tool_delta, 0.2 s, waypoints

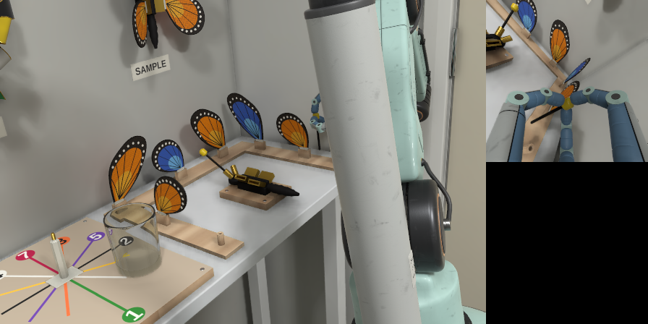R 140 388 1189, -80 24 55, 47 -30 83, 13, tips 0 -13 131, 13 6 132, -14 7 132. Base. Camera 1445, -4 38 92, 100 9 0

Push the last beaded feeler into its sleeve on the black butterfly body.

R516476543510491508487t500504498i492497496m508497495 B500500500
